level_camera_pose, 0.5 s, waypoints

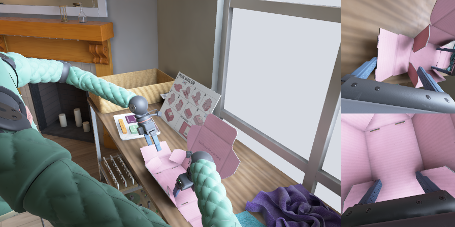R 63 778 869, -21 90 38, 88 0 48, 92. L -76 717 1089, 34 90 -28, 38 -40 -83, 108. Base. Camera 796, 0 45 89, 100 0 0
R516695467479590538588500548092 L481679522534590472538460417108 B500500500

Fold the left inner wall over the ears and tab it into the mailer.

R516698467479590538587500549092 L486666511551585484531465412085
